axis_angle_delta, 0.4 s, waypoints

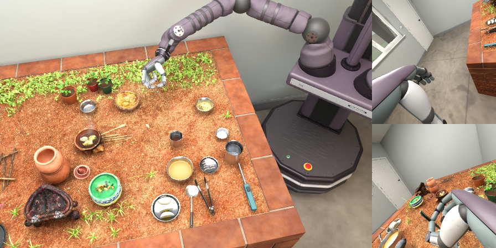R 657 -634 895, 61 65 -46, 74 -67 5, 0, tips 17 32 122, 17 48 123, 7 38 66, -9 36 58, -23 35 53. L 589 328 1007, 0 0 -100, -100 0 0, 114, tips 15 24 137, 21 -109 141, 4 -109 141, -13 -110 136, -28 -111 118. Camera 1350 -17 1905, -49 -33 -81, -55 83 0

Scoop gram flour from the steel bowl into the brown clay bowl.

right position: -4.7 8.9 -1.0; rotation: -0.31 0.24 0.92 19.9; gripper: 0.0; thumb: -0.1 1.0 -0.4; index: 0.2 -0.9 -0.6; middle: 0.0 0.0 -0.1; ring: 0.0 0.0 -0.1; little: 0.0 0.1 -0.1
left position: 0.0 0.1 0.0
